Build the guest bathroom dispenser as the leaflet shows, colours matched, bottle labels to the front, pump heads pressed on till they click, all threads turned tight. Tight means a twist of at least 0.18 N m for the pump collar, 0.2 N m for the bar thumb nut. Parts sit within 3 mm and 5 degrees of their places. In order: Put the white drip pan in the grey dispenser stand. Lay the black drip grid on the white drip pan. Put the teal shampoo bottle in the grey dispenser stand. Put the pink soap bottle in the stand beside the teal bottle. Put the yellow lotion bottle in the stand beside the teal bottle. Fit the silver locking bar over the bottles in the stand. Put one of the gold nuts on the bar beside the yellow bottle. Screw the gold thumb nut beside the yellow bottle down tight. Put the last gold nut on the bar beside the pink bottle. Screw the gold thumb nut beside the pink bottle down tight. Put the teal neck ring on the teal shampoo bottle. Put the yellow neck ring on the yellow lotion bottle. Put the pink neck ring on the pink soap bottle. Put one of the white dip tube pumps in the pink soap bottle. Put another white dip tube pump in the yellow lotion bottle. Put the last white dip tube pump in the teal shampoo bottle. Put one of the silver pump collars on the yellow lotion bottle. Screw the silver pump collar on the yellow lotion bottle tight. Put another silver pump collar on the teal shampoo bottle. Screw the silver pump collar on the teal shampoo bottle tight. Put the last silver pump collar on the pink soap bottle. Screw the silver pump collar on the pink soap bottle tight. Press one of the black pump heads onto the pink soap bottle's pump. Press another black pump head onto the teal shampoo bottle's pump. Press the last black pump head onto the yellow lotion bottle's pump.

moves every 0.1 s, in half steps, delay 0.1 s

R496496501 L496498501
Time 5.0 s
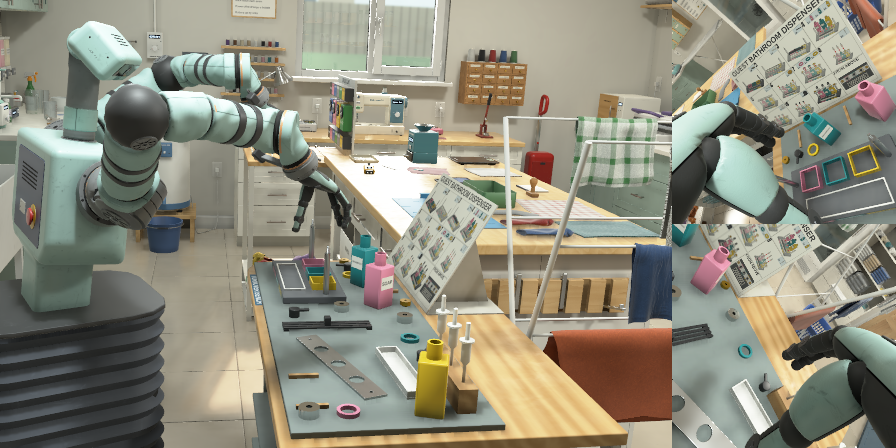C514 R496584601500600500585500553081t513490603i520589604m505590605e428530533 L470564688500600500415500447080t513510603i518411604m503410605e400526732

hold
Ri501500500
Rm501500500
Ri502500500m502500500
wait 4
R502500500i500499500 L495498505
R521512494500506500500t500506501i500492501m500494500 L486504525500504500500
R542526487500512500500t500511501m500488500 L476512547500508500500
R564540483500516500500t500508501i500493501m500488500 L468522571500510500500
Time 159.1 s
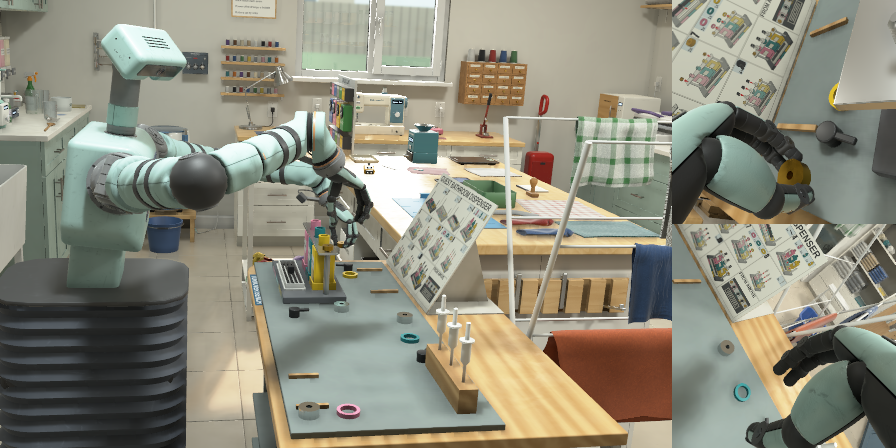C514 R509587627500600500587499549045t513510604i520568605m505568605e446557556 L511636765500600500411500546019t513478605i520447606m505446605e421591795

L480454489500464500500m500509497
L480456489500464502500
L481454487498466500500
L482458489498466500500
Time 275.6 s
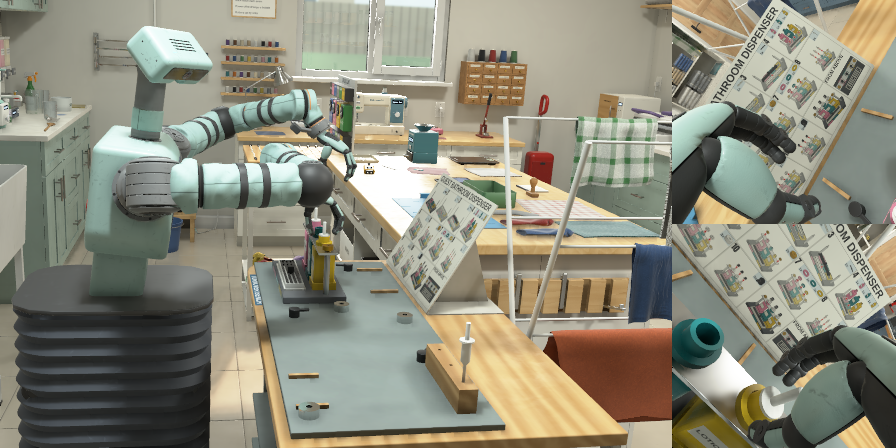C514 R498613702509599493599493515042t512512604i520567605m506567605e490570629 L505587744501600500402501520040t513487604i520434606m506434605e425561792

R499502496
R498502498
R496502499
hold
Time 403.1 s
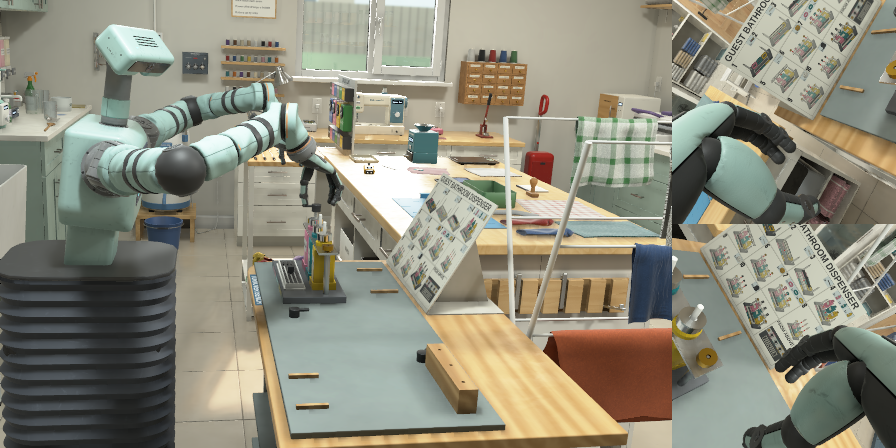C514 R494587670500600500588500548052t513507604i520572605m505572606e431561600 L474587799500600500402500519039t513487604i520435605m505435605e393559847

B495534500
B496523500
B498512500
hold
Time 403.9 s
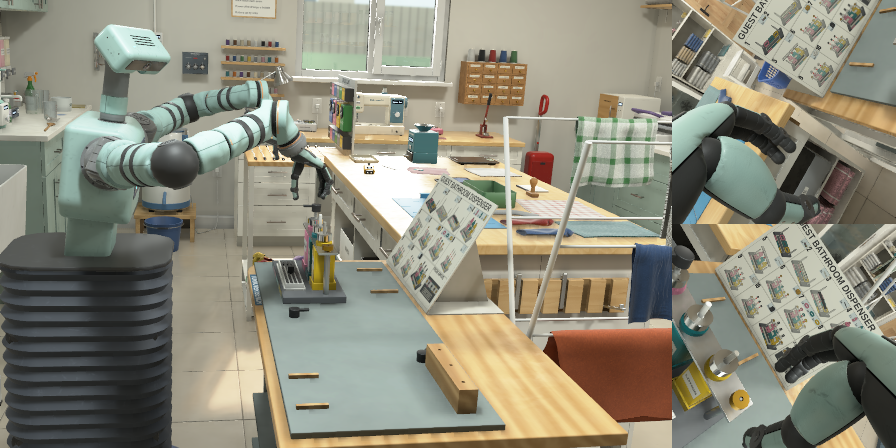C514 R489587684500600501588500548052t513507604i520572605m505572606e426561616 L469587813500600500402500519039t513487604i520435605m505435605e388559863

hold
hold
hold
hold
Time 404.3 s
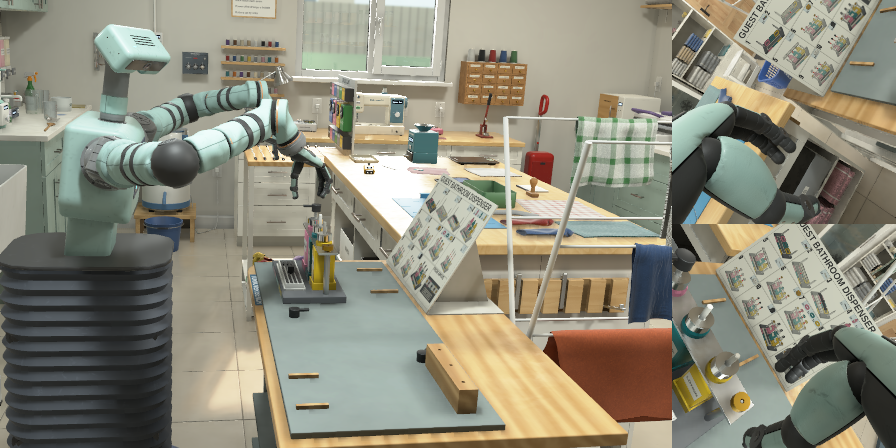C514 R489587685500600501588500548052t513507604i520572605m505572606e426561616 L469587814500600500402500519039t513487604i520435605m505435605e388559863

R498500498500502500500t500501500i500499500m500499500
R495508495500510500500m500498500
R494520489500518500500t500506500i500496500m500497499
R495530485500526500500t500502500i500497500m500498500
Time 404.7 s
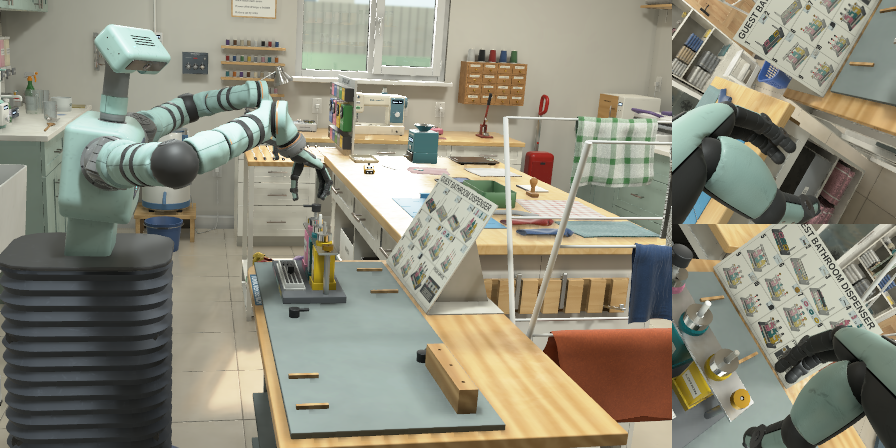C514 R489589684500600501590500543051t513507604i520571605m505571606e425561615 L469587814500600500402500519039t513487604i520435605m505435605e388559863

R493538481500530500500t500503500m500498500
R492542479500534500500t501510499i500495500m500494499
R492542479500536500500t500502500i500499500m500499500
R492542479500534500500t500509499i500495500m500496499
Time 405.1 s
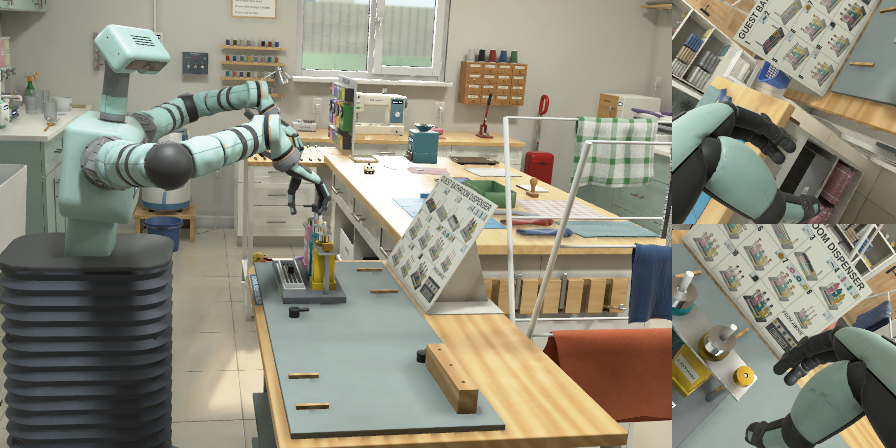C514 R488597681500600501597500524043t513512604i520568605m505568605e423561613 L469587814500600500402500519039t513487604i520435605m505435605e388559863

R492542479498534500500t499497500i500501500m500501500
R494542479498534498500
R494542479500534498500m500501501
R492542479500536500500
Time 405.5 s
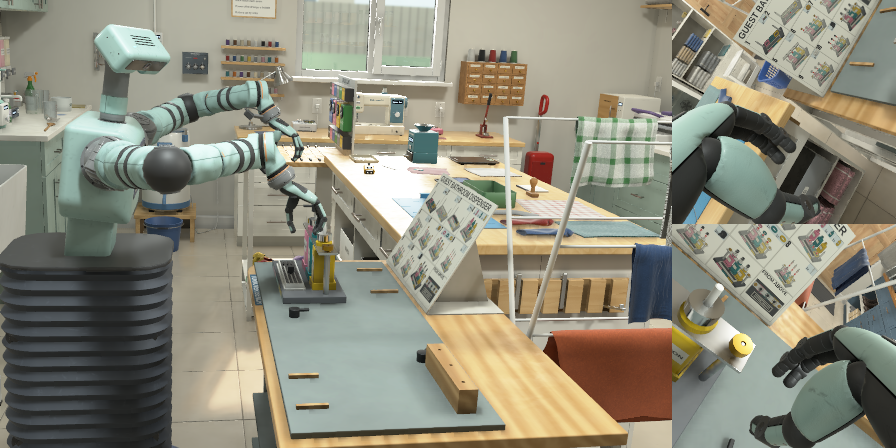C514 R487607676500600500600500497039t513515604i520566605m505566605e423563613 L469587814500600500402500519039t513487604i520435605m505435605e388559863

R492542479500536500500
R493542481500534500500
R492542479498534500500
R492542479498534500500
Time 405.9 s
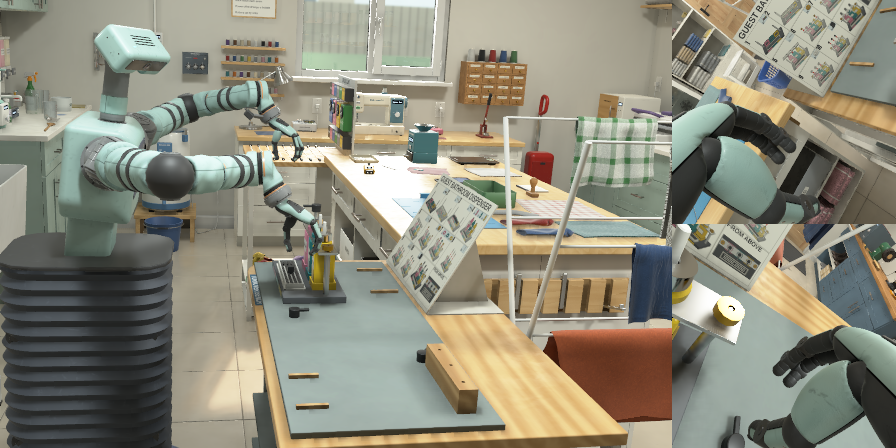C514 R486617671500600501596500471042t512513604i520567605m505566605e424567614 L469587814500600500402500519039t513487604i520435605m505435605e388559863

R493542481500534500500
R494542479500536500500
R494542479500534500500
R492540479498534500500
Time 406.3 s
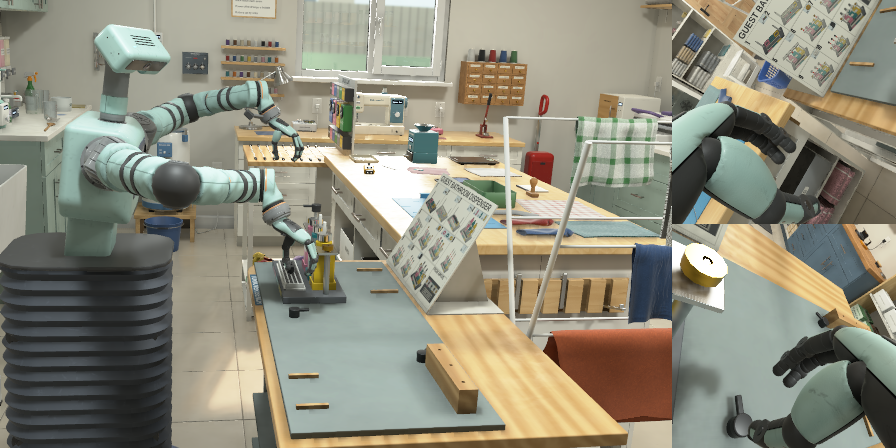C514 R485627667500600501584500446042t512512604i520567605m505566605e427571615 L469587814500600500402500519039t513487604i520435605m505435605e388559863

R493540481498534500500
R493536483500528500500
R494532487500522500500
R496530490500514500500
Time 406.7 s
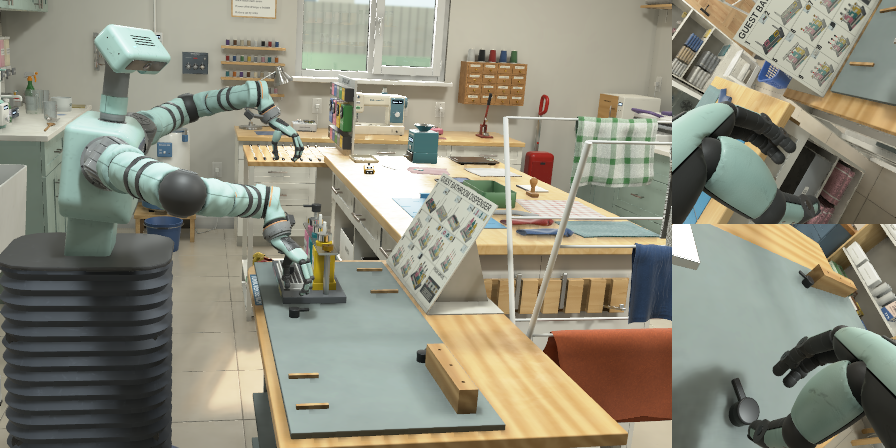C514 R484636662500600500569500427042t512512604i520567605m505566605e429575617 L469587814500600500402500519039t513487604i520435605m505435605e388559863

R497526496500506500500
R498514498
R498504500
hold
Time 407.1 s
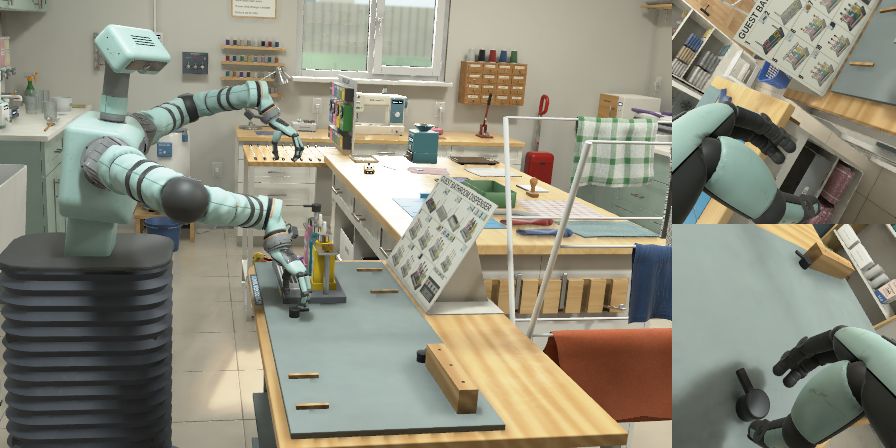C514 R484642661500600500563501423042t512512604i520567605m505566605e430579618 L469587814500600500402500519039t513487604i520435605m505435605e388559863

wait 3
R498496500
hold
hold
R498510502t500503500i500498500m500497499
R498522502500500498500t500505500i500495500m500495499
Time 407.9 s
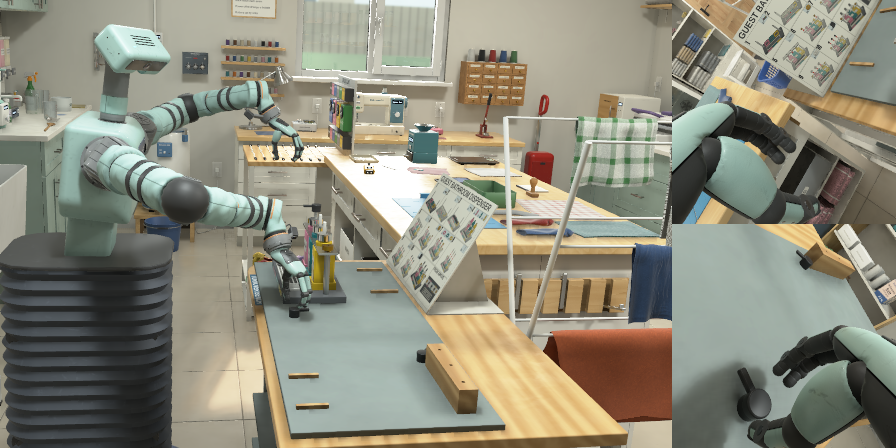C514 R484642661500600500564500423042t512512604i520567605m505566605e430579618 L469587814500600500402500519039t513487604i520435605m505435605e388559863

R498524502m500495500
R498520500t500504500i500496500m500496500
R498512498t500504500i500496500m500496500
Ri500496500m500495500
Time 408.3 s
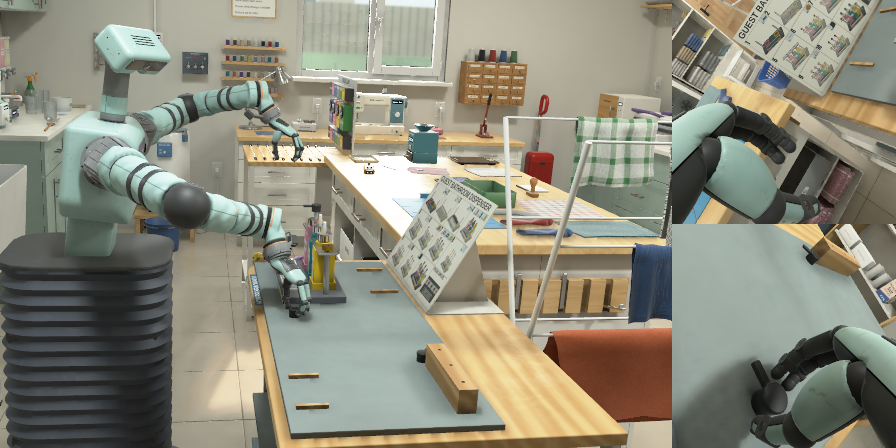C514 R484648662500600500564500423032t512517604i520562605m505561605e431582619 L469587814500600500402500519039t513487604i520435605m505435605e388559863

Rt500503500i500496500
Rt500503500i500496500m500496500
Rt500503500i500496500m500496500
Rt500504500i500496500m500496500
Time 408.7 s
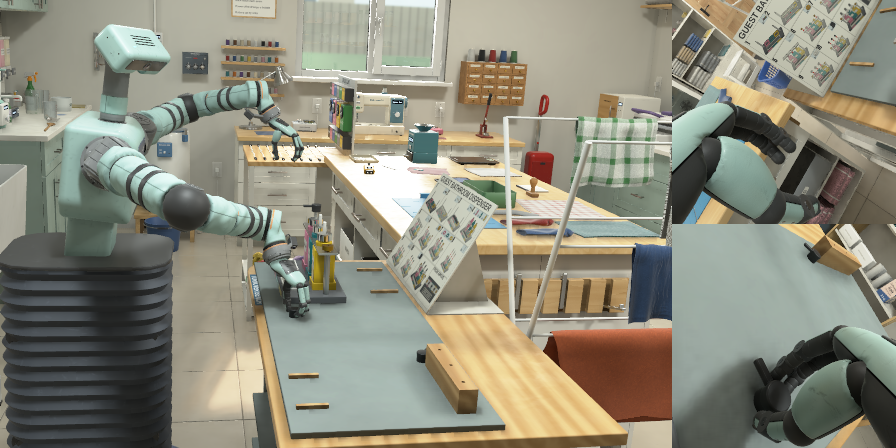C514 R484649661500600500564500423023t512521604i520557605m505556605e430582619 L469587814500600500402500519039t513487604i520435605m505435605e388559863

Rt500504500i500496500m500496500
Rt500499500i500496500m500501500
Rt500504499i500499500m500498499
R498494500t501512497i499496499m500495498
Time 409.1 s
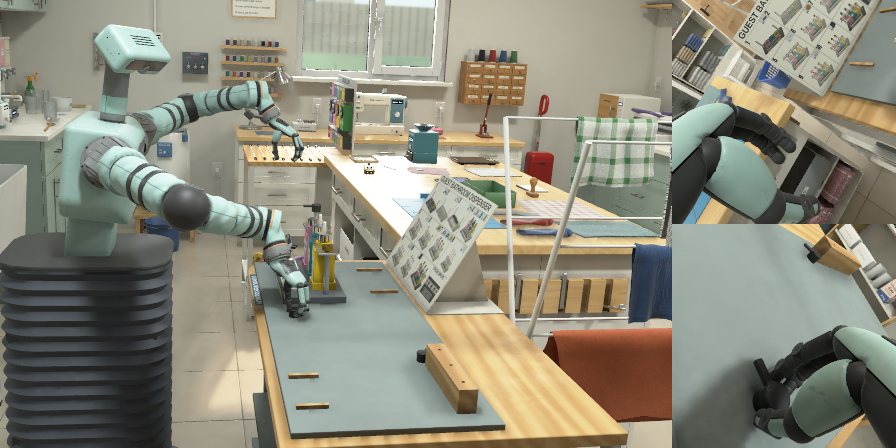C514 R484648661500600500564500423020t513521605i520554605m505554606e430582619 L469587814500600500402500519039t513487604i520435605m505435605e388559863

R498480500t502519495i499494498m500492497
R498466500t501514496i499494498m500493498
R498462500t501514496i499493497m500492497
R498464500i498492497
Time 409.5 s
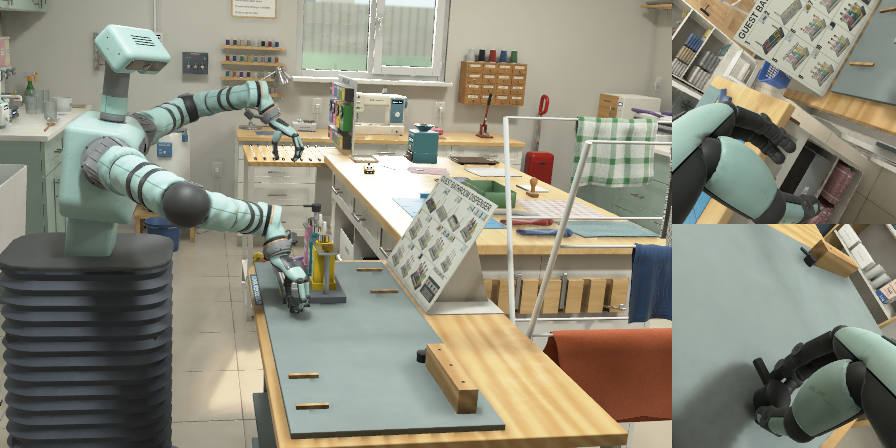C514 R484645662501600500564500423017t513524604i520554605m505554605e430580619 L469587814500600500402500519039t513487604i520435605m505435605e388559863

R498476500t501514496
Rt501515496
Ri499492498
Rt501516495m500492497
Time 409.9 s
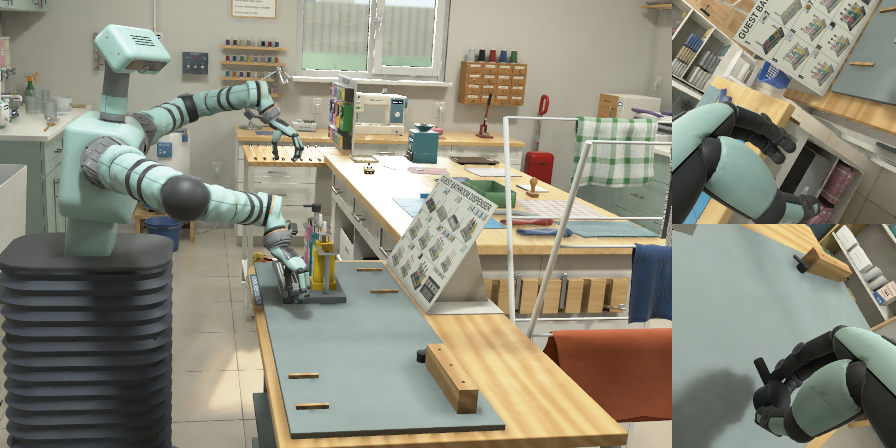C514 R484640662501600500564500423017t513524604i520554605m505553605e430578618 L469587814500600500402500519039t513487604i520435605m505435605e388559863

Rm499491497 B500499500
Rt502517495 B504492500
Ri499491497 B511479500
Rt502518494m500491496 B517466500
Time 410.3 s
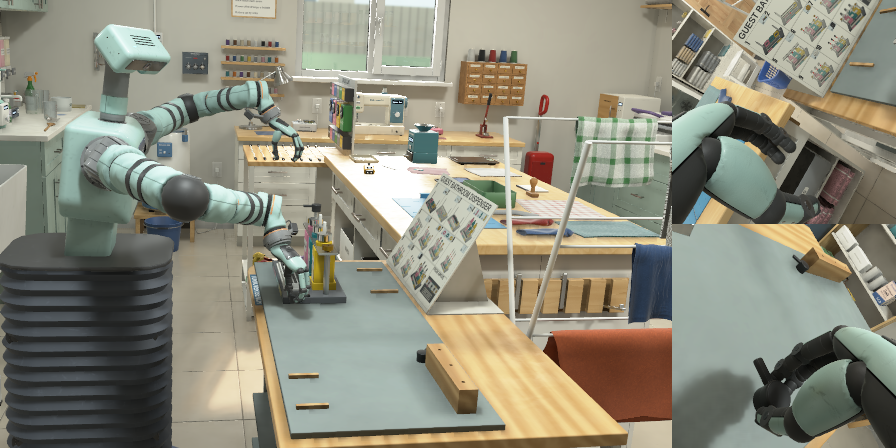C514 R485639661501600500564499423017t513524604i520554605m505553605e433578614 L470587813501600499402501519039t513487604i520435605m505435605e391559859

B521458500
B522456501
B520461501
B514471500
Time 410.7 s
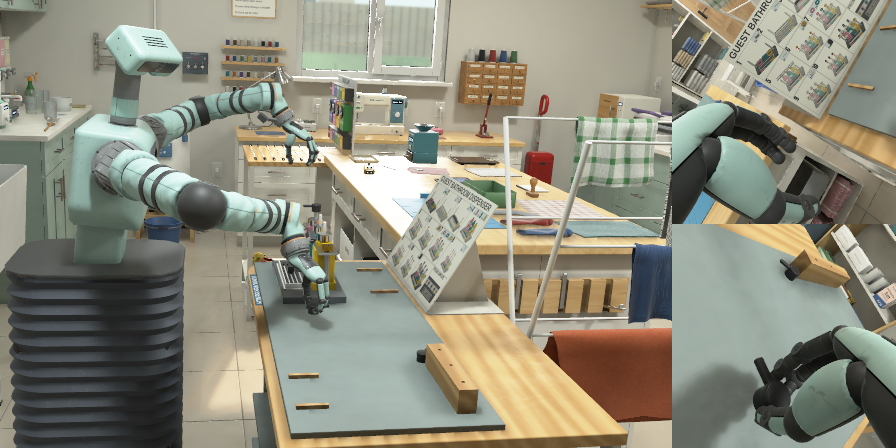C514 R498641642500600501564501423017t513524604i521553605m505553605e445578598 L483587794500600501402500519039t513487604i520435605m505435605e403559842

B507485500
hold
hold
hold
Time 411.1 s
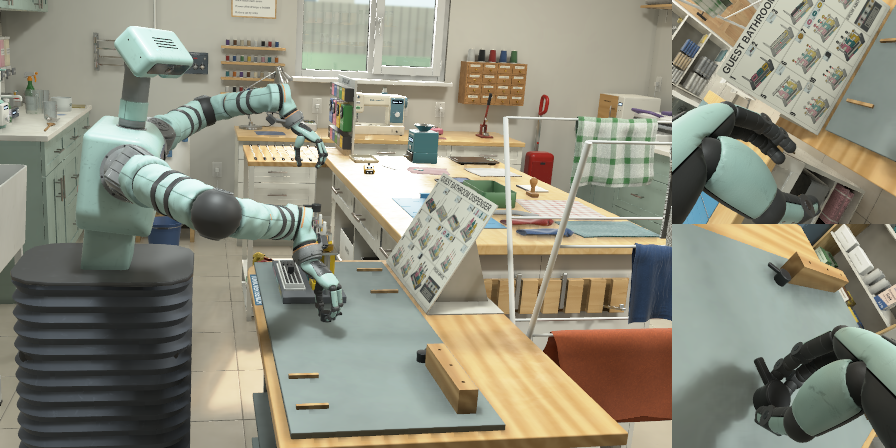C514 R501640637500600500564500423017t513524604i521553605m505553605e447578594 L486587790500600500402500519039t513487604i520435605m505435605e404559839

hold
hold
hold
hold
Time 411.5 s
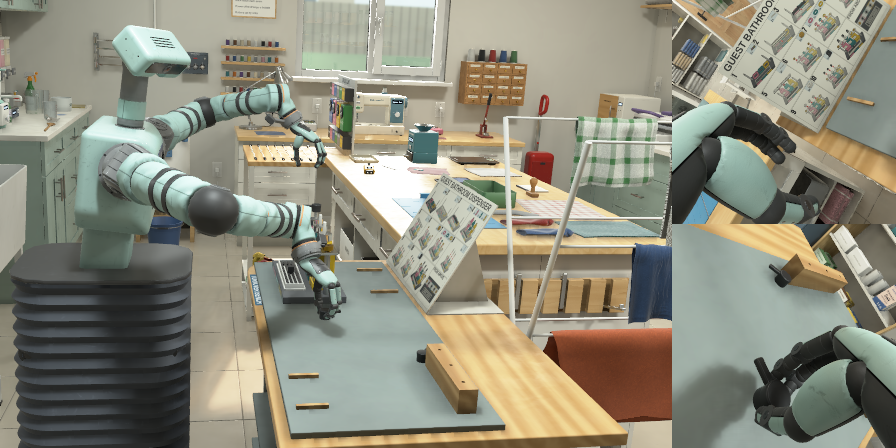C514 R501640638500600500564500423017t513524604i521553605m505553605e447578594 L486587790500600500402500519039t513487604i520435605m505435605e405559839

hold
hold
R497490509500490500500
R499484518500480500500
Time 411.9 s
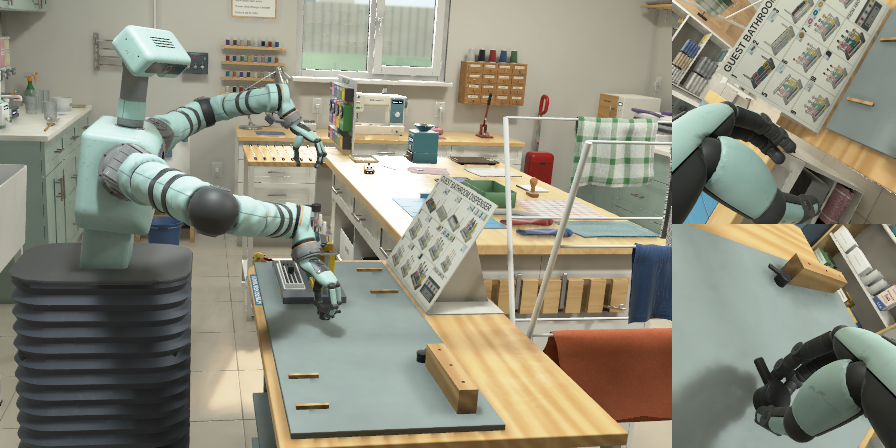C514 R501640638501600500564500423017t513524604i521553605m505553605e447578594 L485587791500600500402500519039t513487604i520435605m505435605e405559839

R498478525500472500500
R497472531500466500500
R494470534500464500500
R496470535502464500500
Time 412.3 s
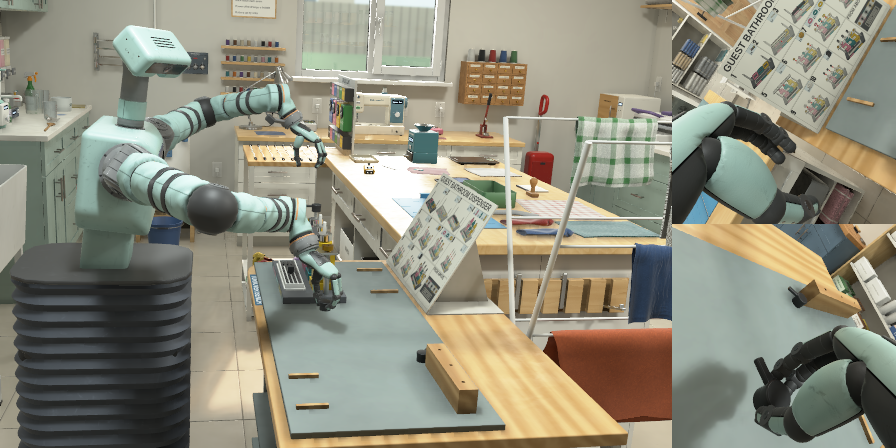C514 R501636643500600500578500438017t513524604i521553605m505553605e447576594 L486587790500600500402500519039t513487604i520435605m505435605e405559839

R498470535502462500500
R498470533500462500500
R496472533500464502500t501519494i498490497m500490496
R496470533502464502500
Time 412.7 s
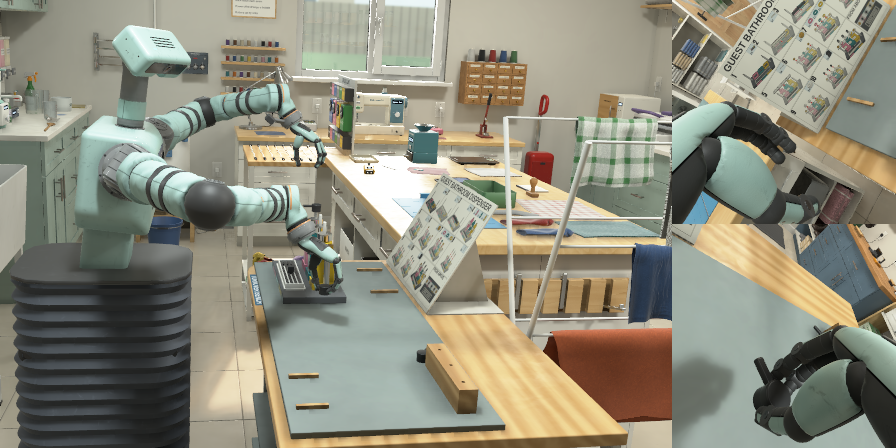C514 R500630651500600500593500462017t513524604i521553605m505553605e446575593 L486587790500600500402500519039t513487604i520435605m505435605e405559839

R496470533502462500500
R496472533500462500500
R496472533500464500500
R498470535502464500500
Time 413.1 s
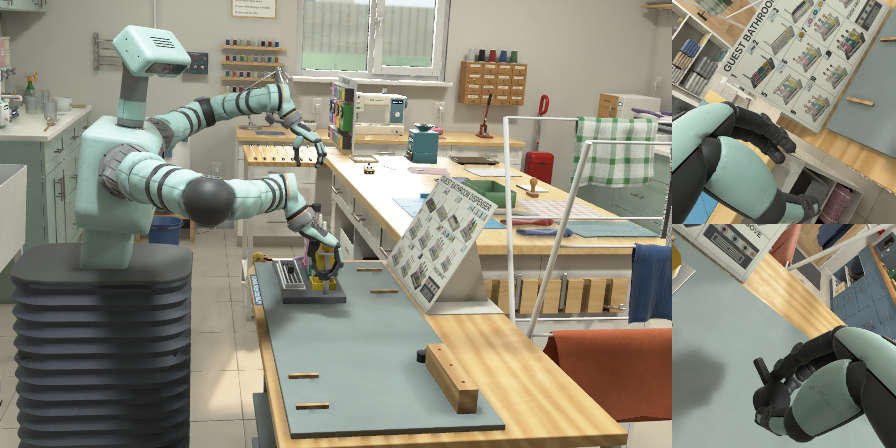C514 R499624660499600500600501494017t513524604i521553605m505553605e445572593 L486587790500600500402500519039t513487604i520435605m505435605e405559839

R498470535502464500500
R496472533502462500500
R496472533502462502500
R496472533500464502500
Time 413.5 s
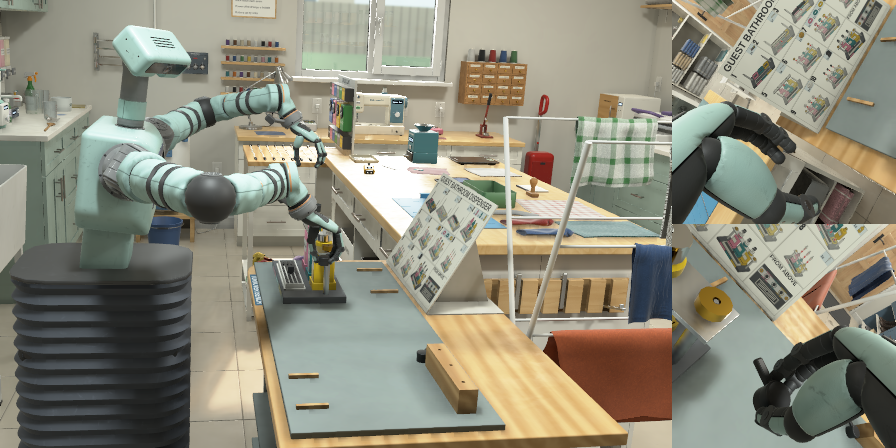C514 R499618666500600500598500519017t513524604i521553605m505553605e446571593 L486587790500600500402500519039t513487604i520435605m505435605e405559839

R498472533500464500500
R498472535502464500500
R496474533502464500500
R496476533502462500500t502520493
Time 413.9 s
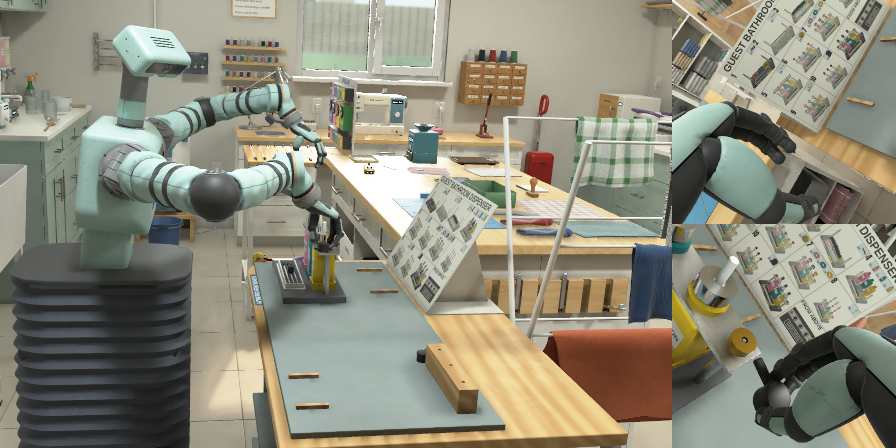C514 R499613674499600500589501545017t512524604i521553605m505553605e448571595 L486587790500600500402500519039t513487604i520435605m505435605e405559839

R496474533502462500500
R498474533502464500500
R498476533500464500500
R496476533500462500500
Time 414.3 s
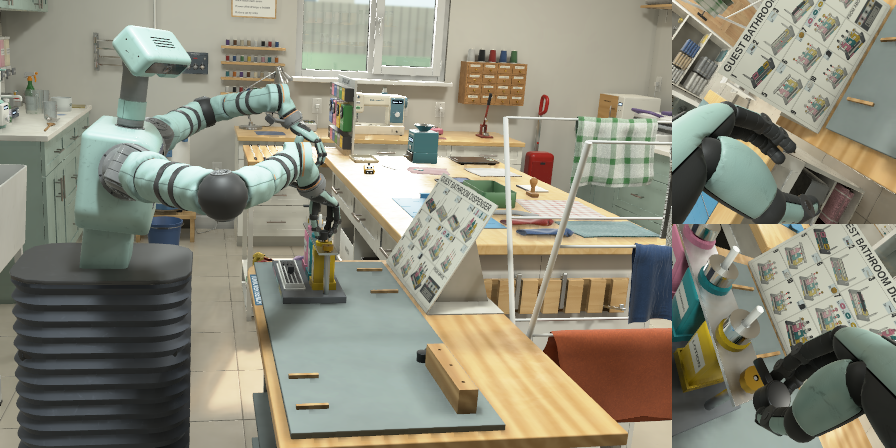C514 R498608682499600501573500569017t513524604i521553605m505553605e451571598 L486587790500600500402500519039t513487604i520435605m505435605e405559839

R496478533502462500500
R496480535502464502500
R496480533502464502500
R496482533502464500500
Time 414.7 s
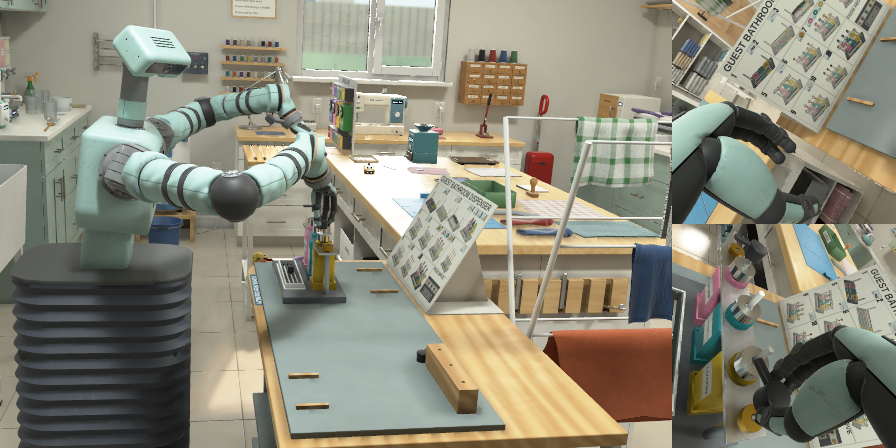C514 R498603690498600501550500587017t513524604i521553605m505553605e456572604 L486587790500600500402500519039t513487604i520435605m505435605e405559839

R498484533502464498500
R498486533502464500500
R496488533500462500500
R496488533500462500500
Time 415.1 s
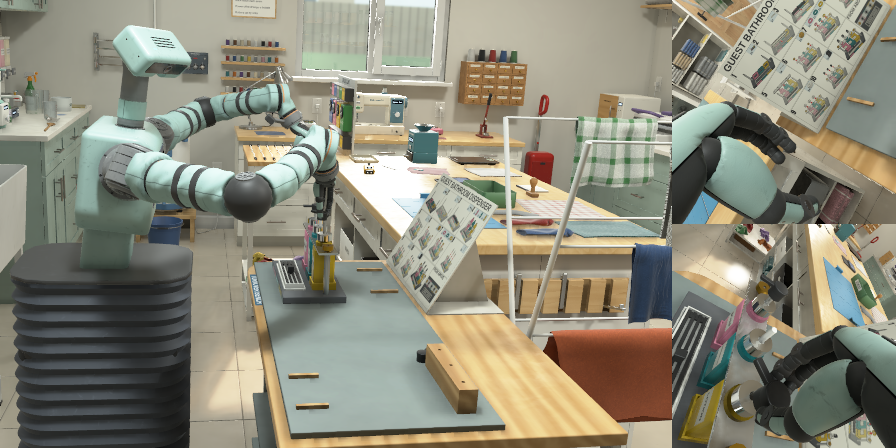C514 R497600697498600501524499597017t513524604i521553605m505553605e462574611 L486587790500600500402500519039t513487604i520435605m505435605e405559839

R496490533502464500500
R496492533502464500500
R498492533502464500500
R498494533502464500500
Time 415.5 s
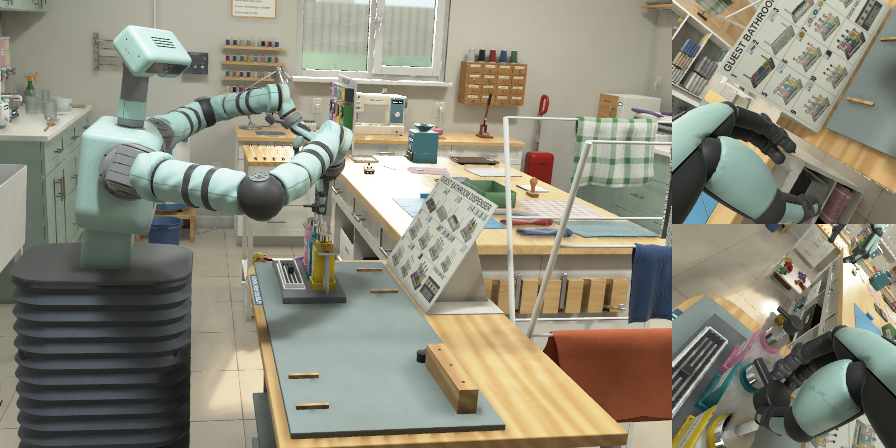C514 R497599705497600501495498600017t513524604i521553605m505553605e467576621 L486587791500600500402500519039t513487604i520435605m505435605e405559839

R496494533500464498500
R495494531500464498500t503519494i497490497
R495494531502464500500
R496496533502464500500
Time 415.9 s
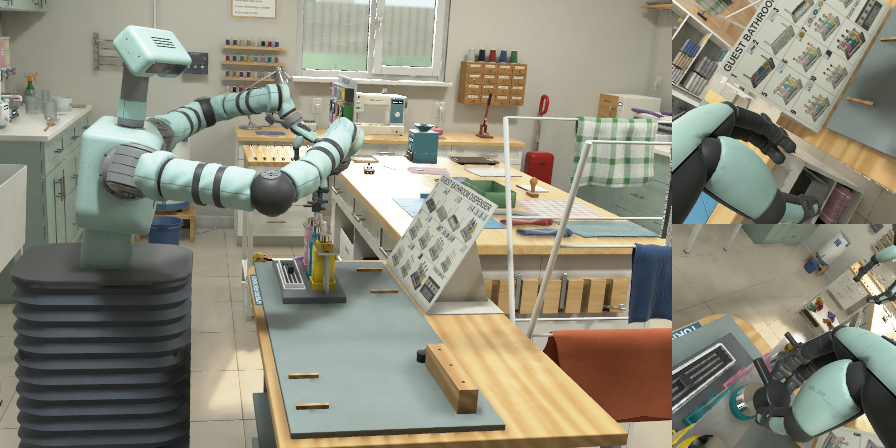C514 R496598712497600501467498594017t513524604i521553605m505553605e471576632 L486587791500600500402500519039t513487604i520435605m505435605e405559839

R497496529502466500500
R496500525502472500500
R497512517500482498500
R497520507500490498500
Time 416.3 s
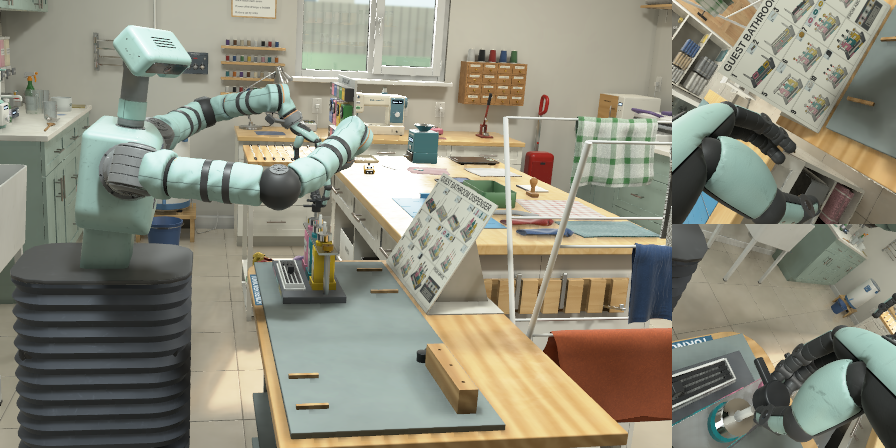C514 R496598719496600502444496583017t514524604i519554605m505553605e473575644 L486587791500600500402500519039t513487604i520435605m505435605e405559839

R498512500
R497502496
hold
Rt501520493m500491496
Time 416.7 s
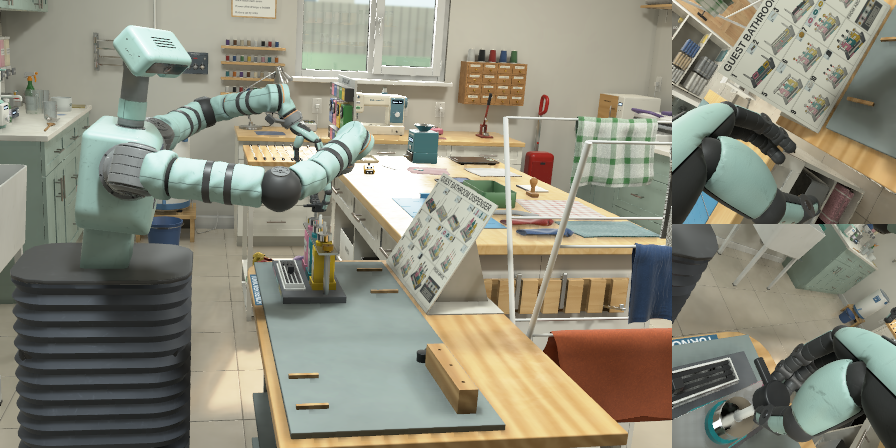C514 R496601721497600501440497580017t514524604i519554605m505553605e473577646 L486587791500600500402500519039t513487604i520435605m505435605e405559839

hold
hold
R497498496
R499498494
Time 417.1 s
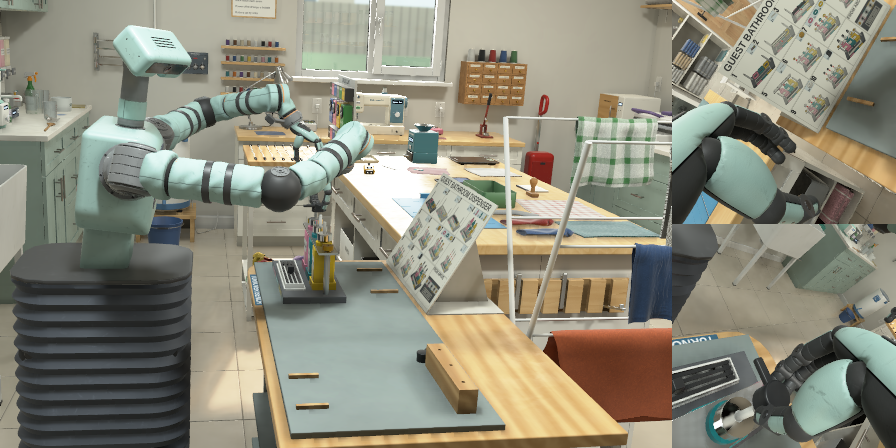C514 R496601721497600501440497580017t514524604i519554605m506553605e473577645 L486587791500600500402500519039t513487604i520435605m505435605e405559839

hold
hold
hold
R499502496500502500500t500520493
R499506496500506500500
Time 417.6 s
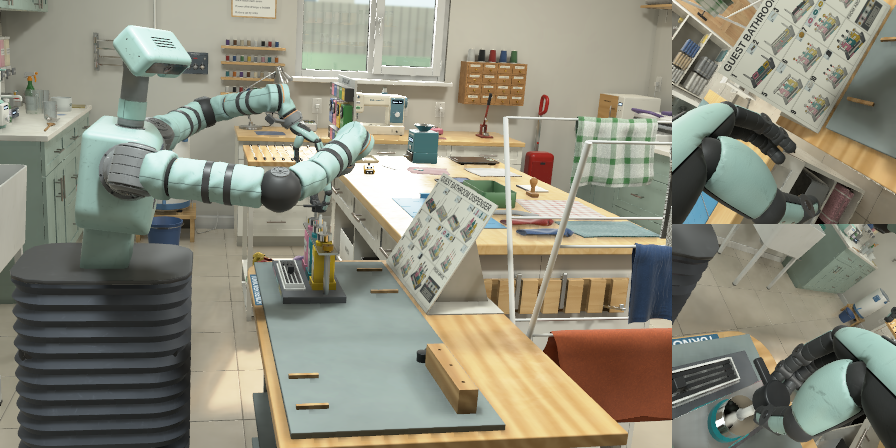C514 R496601720497600501440497580017t514524604i519554605m506553605e473577645 L486587791500600500402500519039t513487604i520435605m505435605e405559839

R499506496
R499506496
R498504498
R498504498
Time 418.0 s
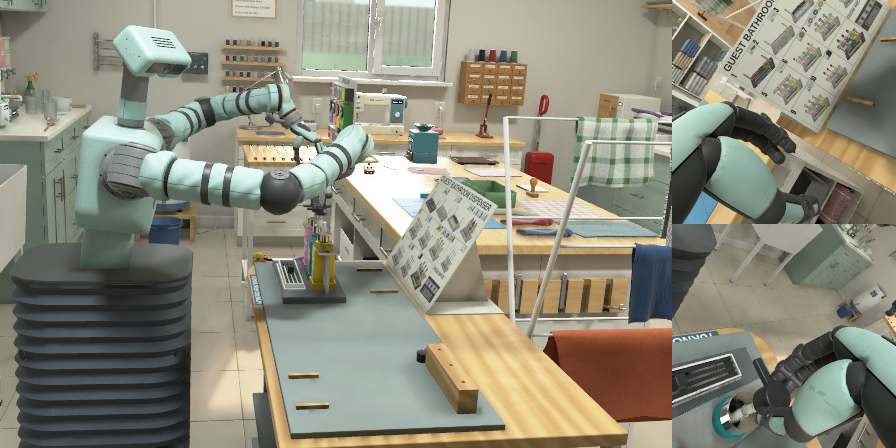C514 R496603720497600502442497582017t512524604i519553605m506553605e473578644 L486587791500600500402500519039t513487604i520435605m505435605e405559839

hold
hold
hold
R498506498
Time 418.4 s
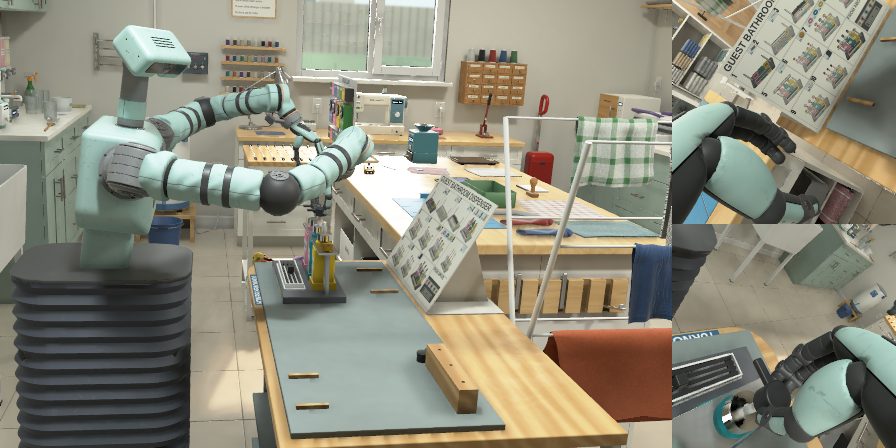C514 R496604720497600502442497582017t512524604i519553605m506553605e473579644 L486587791500600500402500519039t513487604i520435605m505435605e405559839

R496512499
R496518499
R498522498
hold
